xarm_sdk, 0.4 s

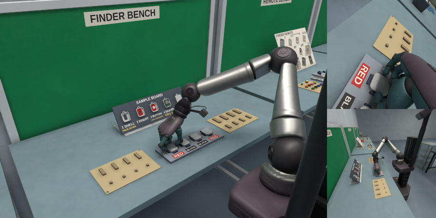R 437 163 17, 0 -2 -100, 0 100 -2, 23, tips 17 20 106, 17 73 107, 6 44 72, -10 41 62, -21 40 57. Base. Camera -222 682 625, 72 -53 -46, -60 -80 -1
arm.set_servo_cartesian([437.2, 162.6, 17.4, -179.0, 0.2, -179.7])
arm.set_gripper_position(208)
arm.move_thumb(16.5, 20.0, 106.4)
arm.move_index(16.5, 73.2, 107.5)
arm.move_middle(6.3, 43.7, 72.2)
arm.move_ring(-9.5, 40.6, 61.8)
arm.move_little(-21.1, 39.6, 56.9)
base.move(0.0, 0.0, 0.0)

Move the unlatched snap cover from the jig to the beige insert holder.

arm.set_servo_cartesian([436.9, 163.3, 17.3, -178.6, 0.1, -179.7])
arm.set_gripper_position(168)
arm.move_thumb(17.5, 25.0, 106.4)
arm.move_index(17.6, 68.3, 107.5)
arm.move_middle(6.3, 43.9, 74.4)
arm.move_ring(-9.5, 40.6, 66.3)
arm.move_little(-21.4, 39.0, 59.8)
